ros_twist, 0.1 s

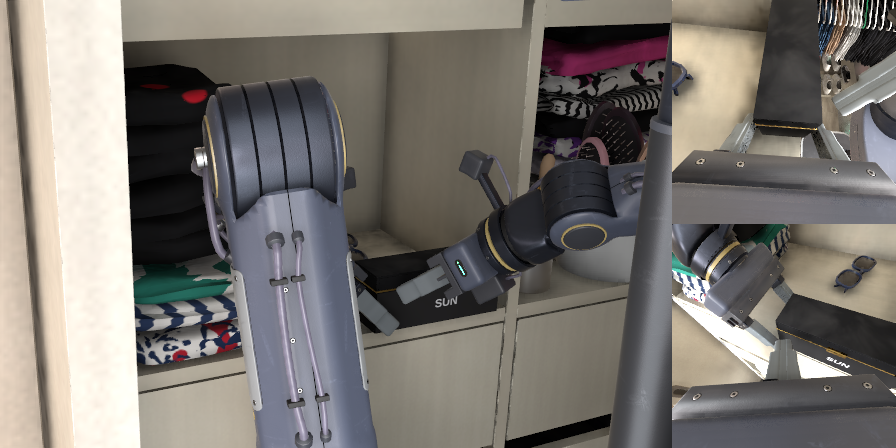R 367 -38 61, 69 40 -60, 50 -87 0, 0. L 425 -19 17, 0 -70 -72, -100 0 0, 70. Camera -461 474 460, 85 -43 -32, -44 -90 3

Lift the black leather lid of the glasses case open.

right_twist: {linear: {x: 0.000, y: 0.000, z: 0.000}, angular: {x: 0.00, y: 0.00, z: 0.00}}
right_gripper: {position: 0.000}
left_twist: {linear: {x: 0.000, y: 0.000, z: 0.000}, angular: {x: 0.00, y: 0.00, z: 0.00}}
left_gripper: {position: 0.030}
